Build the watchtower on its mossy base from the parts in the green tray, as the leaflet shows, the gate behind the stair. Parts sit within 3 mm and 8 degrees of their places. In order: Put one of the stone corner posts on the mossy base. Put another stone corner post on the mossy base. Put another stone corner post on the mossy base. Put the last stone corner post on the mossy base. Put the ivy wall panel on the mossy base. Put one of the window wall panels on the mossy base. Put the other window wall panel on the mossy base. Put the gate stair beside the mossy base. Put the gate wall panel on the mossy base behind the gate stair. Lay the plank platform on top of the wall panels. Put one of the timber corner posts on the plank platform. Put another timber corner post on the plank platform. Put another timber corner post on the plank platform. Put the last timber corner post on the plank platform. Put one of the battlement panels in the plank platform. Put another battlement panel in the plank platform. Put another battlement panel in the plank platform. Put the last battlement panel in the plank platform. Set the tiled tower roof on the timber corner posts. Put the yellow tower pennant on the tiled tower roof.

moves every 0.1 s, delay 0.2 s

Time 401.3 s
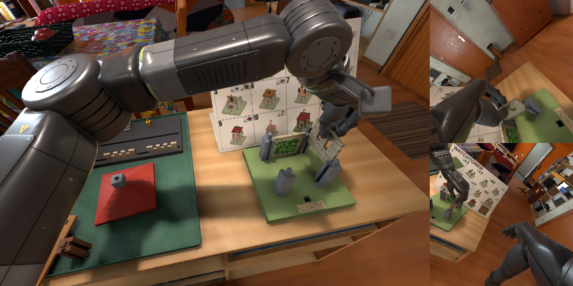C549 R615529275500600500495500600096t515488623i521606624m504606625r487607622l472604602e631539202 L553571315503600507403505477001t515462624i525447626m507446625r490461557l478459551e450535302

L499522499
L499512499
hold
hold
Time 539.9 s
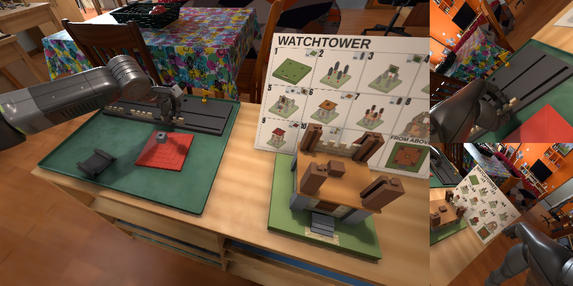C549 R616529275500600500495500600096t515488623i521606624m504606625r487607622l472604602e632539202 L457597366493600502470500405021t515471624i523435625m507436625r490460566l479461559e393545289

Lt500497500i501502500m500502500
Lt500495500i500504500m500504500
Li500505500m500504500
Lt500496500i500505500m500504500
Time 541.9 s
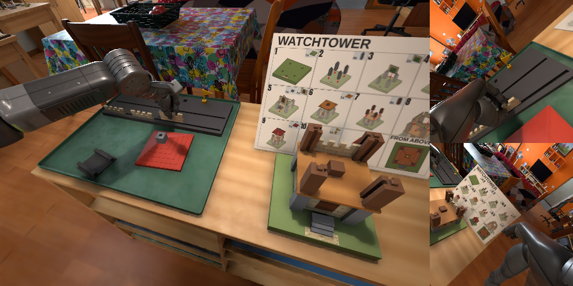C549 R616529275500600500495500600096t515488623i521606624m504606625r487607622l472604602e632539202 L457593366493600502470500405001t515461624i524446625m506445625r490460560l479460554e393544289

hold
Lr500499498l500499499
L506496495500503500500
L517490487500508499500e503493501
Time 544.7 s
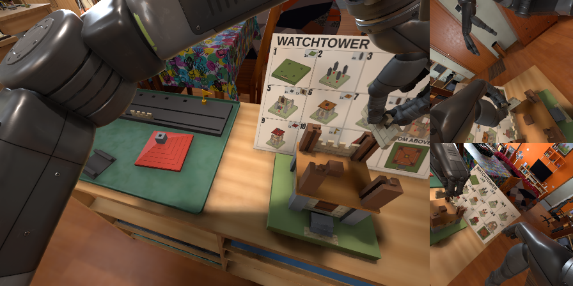C548 R615530275500600500495500600096t515488623i521606624m504606625r487607622l472604602e631539202 L558547299505600505402504522001t515461624i524446625m506445625r490457556l478458551e457524298

L503519496e500500500
Le500502501
L499501499
hold
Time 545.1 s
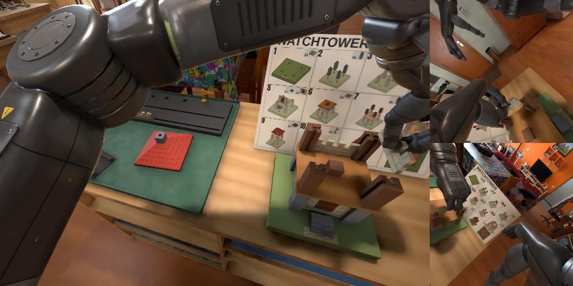C549 R615529275500600500495500600096t515488623i521606624m504606625r487607622l472604602e631539202 L564556294506600505405504530001t515461624i524446625m506445625r490457556l478458551e462523296

hold
hold
hold
L498499499
hold
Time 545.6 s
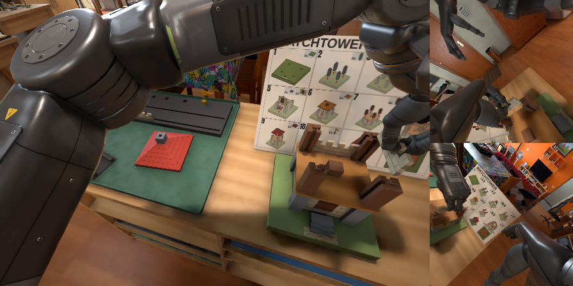C548 R615530275500600500495500600096t515488623i521606624m504606625r487607622l472604602e631539202 L564556295506600505405504529001t515461624i524446625m506445625r490457556l478458551e462523297

L498499500
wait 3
Lt503483494m499509495r500502501
hold
hold
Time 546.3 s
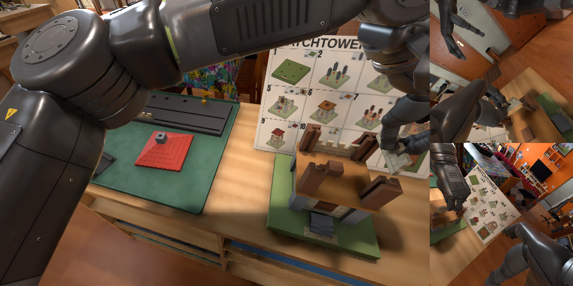C548 R615530275500600500495500600096t515488623i521606624m504606625r487607622l472604602e631539202 L563556295506600505405504529001t515461624i524446625m506445625r490457556l478458551e462523297

Lr500502501
hold
Lt502483494r500502501
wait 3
L499500498500501500500e502496498
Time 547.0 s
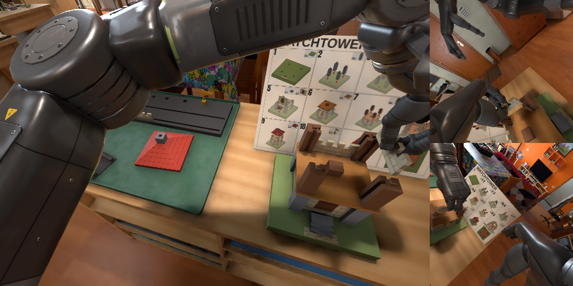C548 R615530275500600500495500600096t515488623i521606624m504606625r487607622l472604602e631539202 L563556295506600505405504529001t515462624i524446625m506446625r490462558l478458551e462523297

Le502496498
L499500498e500496498
L499501499e500496498
L498504499e501500500
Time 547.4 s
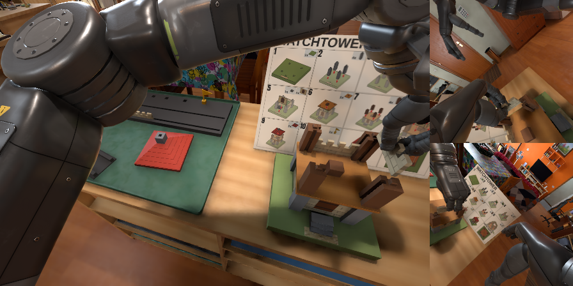C549 R615529275500600500495500600096t515488623i521606624m504606625r487607622l472604602e631539202 L563556294506600505405504530001t515462624i524446625m506446625r490462558l478458551e462521296

L498506499e500503501
L499506499499500500500e501504501
hold
hold
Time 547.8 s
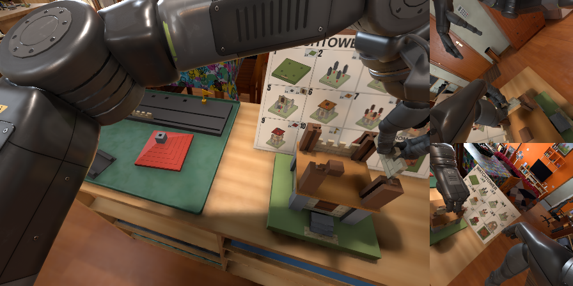C548 R615530275500600500495500600096t515488623i521606624m504606625r487607622l472604602e631539202 L563559294506600505405504530001t515462624i524446625m506446625r490462558l478458551e461522296

hold
hold
L498507499
L498517499
L499525500
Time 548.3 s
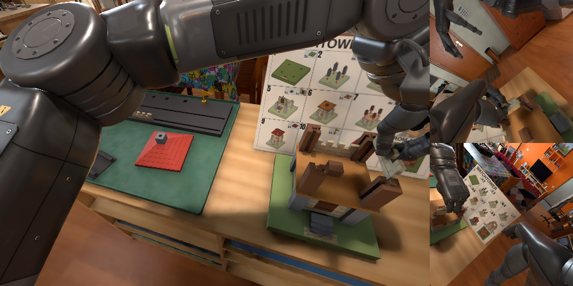C548 R615530275500600500495500600096t515488623i521606624m504606625r487607622l472604602e631539202 L563559294506600504405504530001t515462624i524446625m506446625r490462558l478458551e461522296

L499526499
L499524499e500509503
L499518499
L499510499
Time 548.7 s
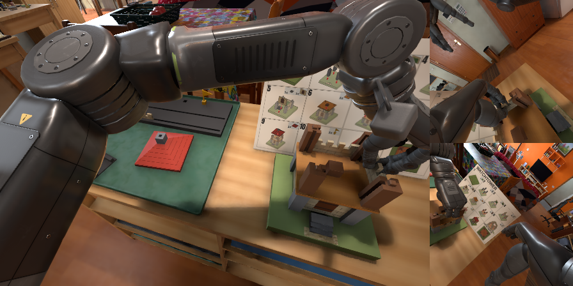C548 R615530275500600500495500600096t515488623i521606624m504606625r487607622l472604602e631539202 L563570294506600504405504530001t515462624i523446625m506446625r490462558l478458551e461527298

hold
hold
hold
L499498499t502487496i498507498m500507497r500501501
Lt501496499i499502499m500502499r500500501
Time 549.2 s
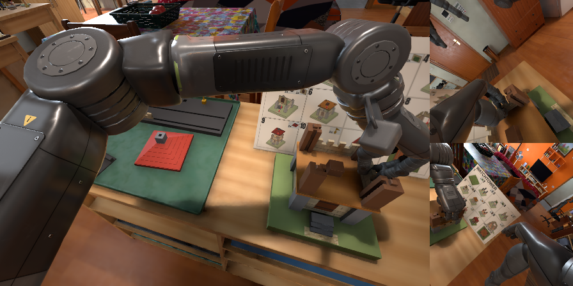C549 R615529275500600500495500600096t515488623i521606624m504606625r487607622l472604602e631539202 L563573294506600504405504530001t515462624i523446625m506446625r490462558l478458551e460528299

L499497499t500501500i500499500m500499500r500499500
L499497499t500501500m500499500r500499499
L499497499t500502500i500498500m500498500
L499495499t500502500i500498500m500498500
L499484499t500505500i500494500m500494500r500500502l500501501
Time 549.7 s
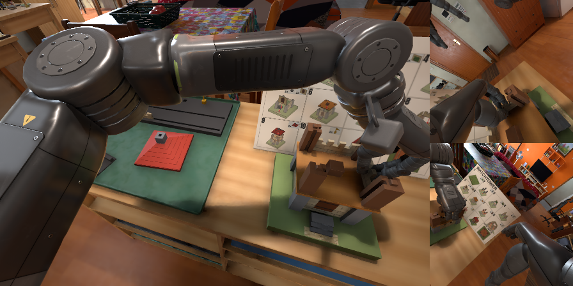C549 R615529275500600500495500600096t515488623i521606624m504606625r487607622l472604602e631539202 L563572294506600504405504530005t514464625i523444626m506444625r490461557l478458551e460527299

L498470500t500507500i500492500m500493500r500500504
L494456502500499500500m500494500r500498506l500501504
L487450506500496500500t501503500r500499505l501501503e494477493
L473458515500491500500m500498500l501501506e479478496
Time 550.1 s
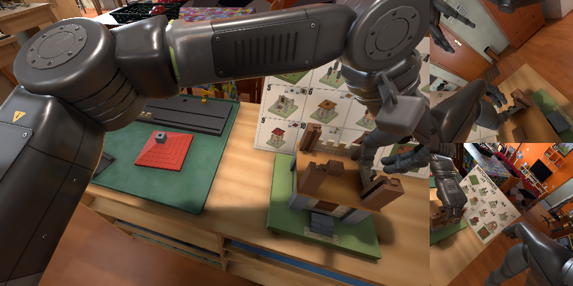C549 R615529275500600500495500600096t515488623i521606624m504606625r487607622l472604602e631539202 L563565294506600504405504530016t514469625i523438625m506438625r490462560l478459552e461525298

L459474523500487500500r500500502e464483500
L451495528499485501500r500500502l500501504e454491502
L449506530499484501500l500500502
L451512528499484501500r500499501
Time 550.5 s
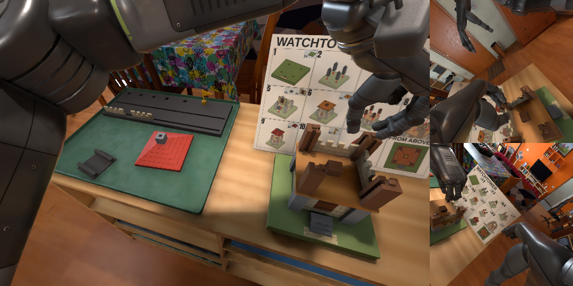C548 R615530275500600500495500600096t515488623i521606624m504606625r487607622l472604602e631539202 L551551302505600505402504517021t515471625i523435626m506435625r490460564l479461558e452517297

L450513528499483501500
L450514528499483501500e457503496
L450514528499484501500e460503494
L450514529500484501500e462503492
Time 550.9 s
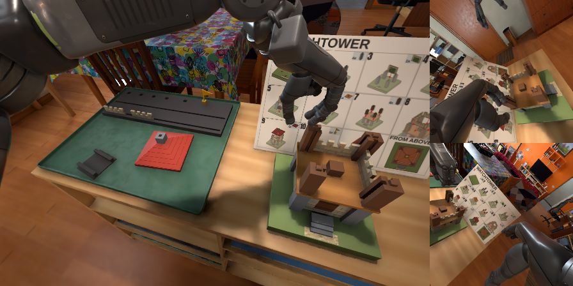C548 R615530275500600500495500600096t515488623i521606624m504606625r487607622l472604602e631539202 L531556314503600504400503493021t515471625i523435626m506435625r490460566l478461559e432517297

L450514529500484501500e462506491
L450514528500484501500e465507490
L450514528499484501500e468508490
L451515529499484501500e471509490
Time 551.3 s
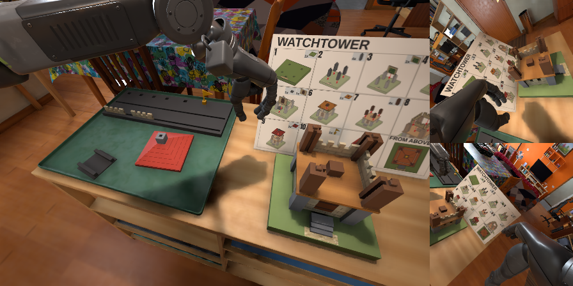C548 R616530275500600500495500600096t515488623i521606624m504606625r487607622l472604602e632539202 L508563327501600504405502468021t515471625i523435626m506435625r490460566l478461559e411520293

L451512529500484501500e474506489
L450514528500483501500
L451513528501484501500
L450515528501484501500
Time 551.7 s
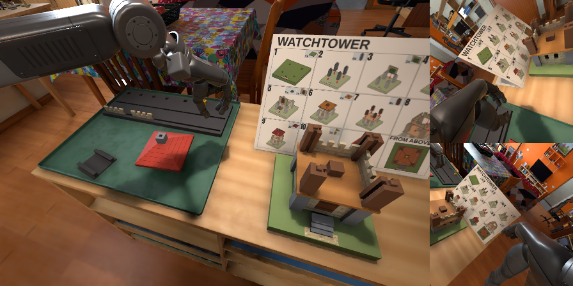C548 R616530275500600500495500600096t515488623i521606624m504606625r487607622l472604602e632540202 L491569338499600503414501450021t515471625i523435626m506435625r490460566l478461559e402523289

L450515529500483501500e481508489
L450514528500483501500e484506490
L451512528501484501500e487507492
L450513528501484501500e489509495
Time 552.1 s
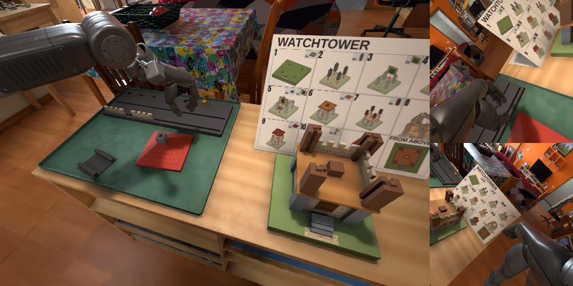C548 R616530275500600500495500600096t515488623i521606624m504606625r487607622l472604602e632539202 L469576351497600502430500429021t515471625i523435626m506435625r490460566l478461559e392527284

L450514529501484501500e492509496
L451514529501484501500e494506497
L451515528501484502500
L453514527501484502500
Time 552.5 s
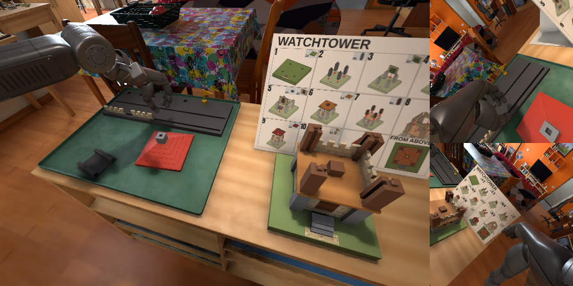C549 R616529275500600500495500600096t515488623i521606624m504606625r487607622l472604602e632539202 L451581362496600502446500416021t515471625i523435626m506435625r490460566l478461559e388529281

L455516525501485501500
L466516519501489501500
L478514512501493501500
L489508506
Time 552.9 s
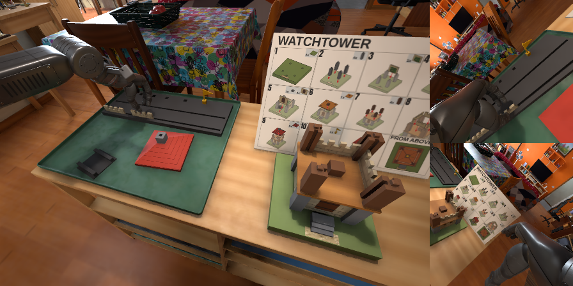C549 R616529275500600500495500600096t515488623i521606624m504606625r487607622l472604602e632539202 L432588373494600502465500406021t515471625i523435626m506435625r490460566l478461559e387533281

hold
L499499499500499500500
hold
L500499499
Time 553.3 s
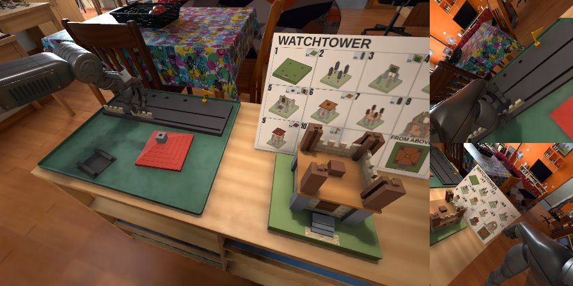C549 R616529275500600500495500600096t515488623i521606624m504606625r487607622l472604602e632539202 L428591375493600502469500405021t515471625i523435626m506435625r490460566l478461559e387535282

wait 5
L501499499
hold
hold
hold
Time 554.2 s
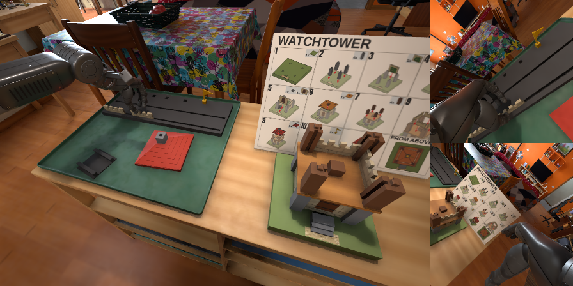C549 R616529275500600500495500600096t515488623i521606624m504606625r487607622l472604602e632539202 L428591375493600502470500405021t515471625i523435626m506435625r490460566l478461559e387535282

L500506499
L501514499501500499500
L500517499e501503502
L500514499e501502501
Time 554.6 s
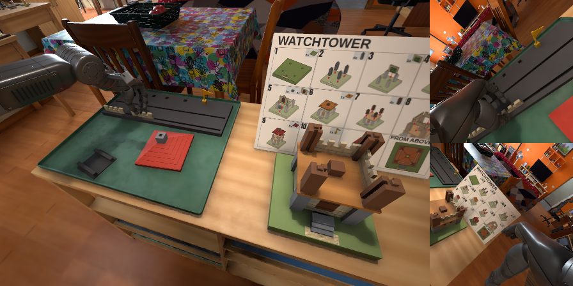C549 R616529275500600500495500600096t515488623i521606624m504606625r487607622l472604602e632539202 L429594375493600502470500405021t515471625i523435626m506435625r490460566l478461559e387536282

L500507499
L500503499
hold
Li501500500
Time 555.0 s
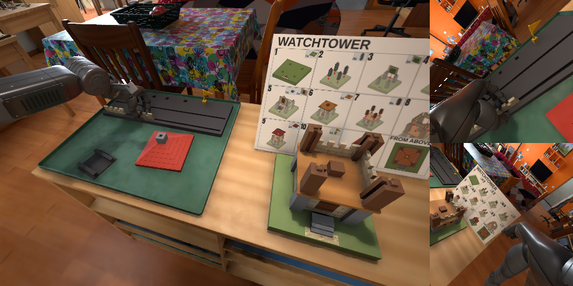C548 R616530275500600500495500600096t515488623i521606624m504606625r487607622l472604602e632539202 L429598375494600503470501405021t515471625i523435625m506435625r490460566l478461559e387537283

hold
Lt500494500i500505500m501504500
Li500505500
Li500505500m500504500
Lt500495500i500506500m500504500
Lt500495500i500505500m500504500
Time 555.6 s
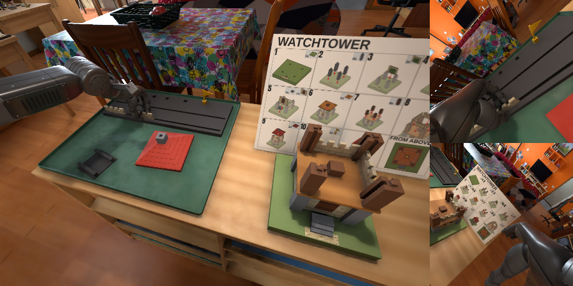C548 R616530275500600500495500600096t515488623i521606624m504606625r487607622l472604602e632539202 L429598376494600503470501405014t515467625i524438626m507438625r490460566l478461559e387537283

Lt500499500i500506500m500504501
Lt500500499i500506499m500505500
Li500502499m500505500
Lm500506500
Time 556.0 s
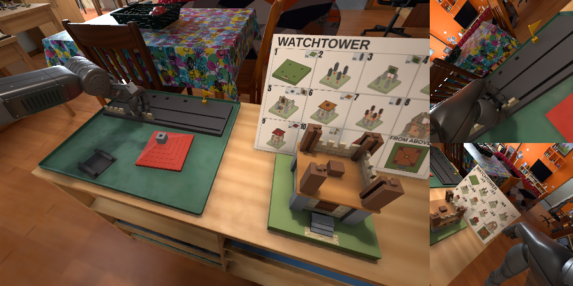C548 R616530275500600500495500600096t515488623i521606624m504606625r487607622l472604602e632539202 L429598375494600503470501405006t515464625i524444626m507442625r490460566l478461559e387537283

Lt500494499i499503499m500501499
Lt501487496i498506498m499503497r500500498l501500498
Lt502480493i498509497m499506495r500500497
L499496499i498510496m499508495l501500497
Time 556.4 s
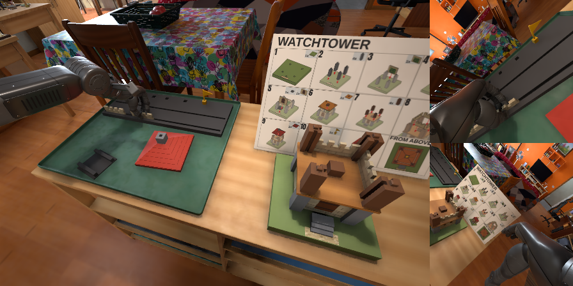C548 R616530275500600500495500600096t515488623i521606624m504606625r487607622l472604602e632539202 L429598375494600503470501405004t515465624i524446625m507446626r490460566l478461559e387537283

L499491499r500500497
L500486500r500500497l500500498
L500485499l500500498
L500488499r500500497l500500498
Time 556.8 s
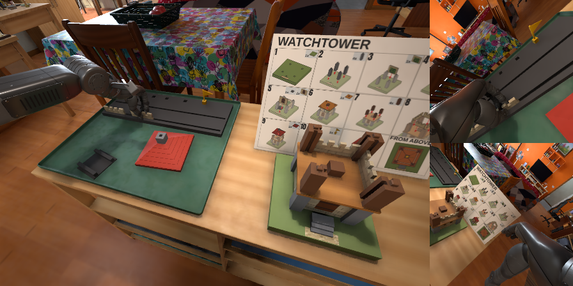C548 R616530275500600500495500600096t515488623i521606624m504606625r487607622l472604602e632539202 L429597375494600502470500405001t515462624i524446625m506446624r490460563l479460556e387537283

hold
Lr500499497l500499498
hold
hold
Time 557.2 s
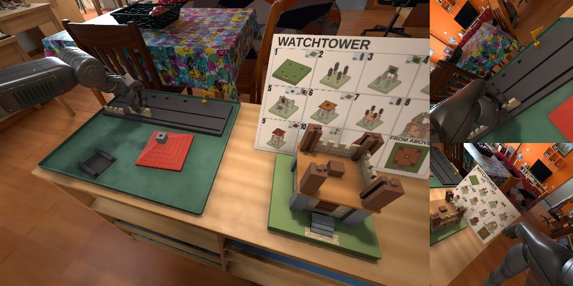C548 R616530275500600500495500600096t515488623i521606624m504606625r487607622l472604602e632539202 L429593375494600502470501405001t515462624i525447625m506446624r490460560l479460554e387535282

L511494491500505500500r499499498l500499498
L524490483500510500500
L536485476499514500500e500493498
L541484472499516500500r500498499e502490499
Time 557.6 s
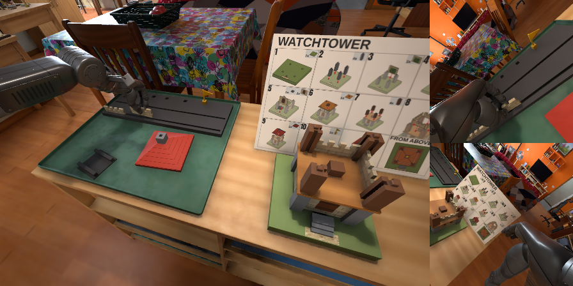C548 R616530275500600500495500600096t515488623i521606624m504606625r487607622l472604602e632539202 L432592373494600503466500406001t515462624i525447625m506446624r490459557l478459552e387535282

L545483470499518500500
L545483469499518499500
L545484469498518499500
L545483469498518499500e510492507
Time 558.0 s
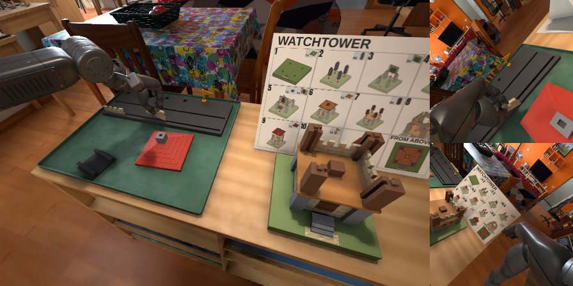C549 R616529275500600500495500600096t515488623i521606624m504606625r487607622l472604602e632539202 L449585362494600503445500417001t515462624i525447625m506446624r490457556l478459551e386532281

L545483470499518499500e512491507
L545482470499518499500e514491508
L545483469499518499500e516491509
L544483469499518499500
